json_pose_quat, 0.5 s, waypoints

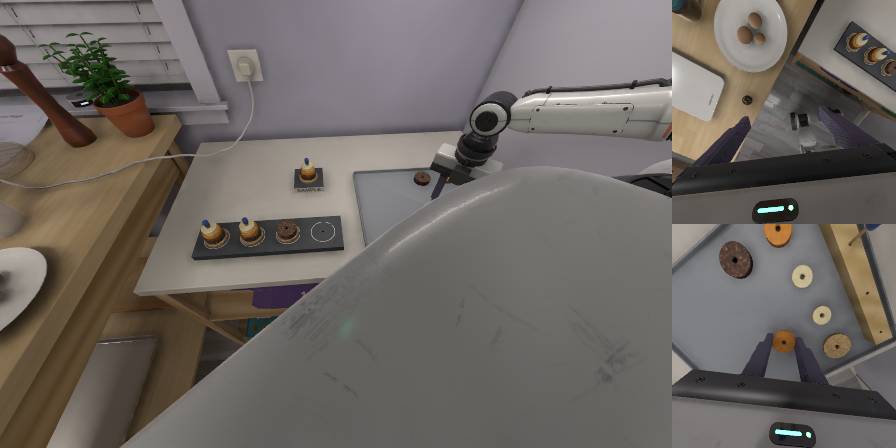R 239 -531 44, 0 0 -100, -98 -22 0, 41. L 427 241 317, 0 0 -100, 0 -100 0, 128. Base. Head -42 53. Camera 125 -50 517, 45 -40 -80, -67 -74 0
{"right": {"position": [0.239, -0.531, 0.044], "rotation": [0.001, -0.780, 0.626, 0.001], "gripper": 0.041}, "left": {"position": [0.427, 0.241, 0.317], "rotation": [0.001, 1.000, 0.001, 0.000], "gripper": 0.128}, "base": [0.000, 0.000, 0.000], "head": [-0.733, 0.925]}

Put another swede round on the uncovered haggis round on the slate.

{"right": {"position": [0.325, -0.398, 0.079], "rotation": [0.000, -0.780, 0.626, 0.002], "gripper": 0.039}, "left": {"position": [0.428, 0.241, 0.317]}, "head": [-0.731, 0.925]}
